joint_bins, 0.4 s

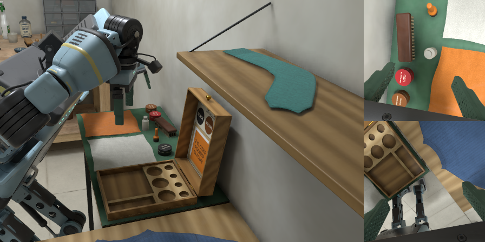R joints 170 43 -95 91 127 -115 55, 432 -249 399, 0 0 -100, 0 -100 0, 110. L joints 150 95 -86 137 -80 99 -28, 353 400 202, 32 -2 -95, -90 -33 -29, 86. Torso joints 334. Base. Camera 621 -1094 799, -4 90 -44, 100 7 6

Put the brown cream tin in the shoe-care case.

128 128 128 128 128 128 128 255 116 163 123 118 110 110 139 192 128 128 128 128
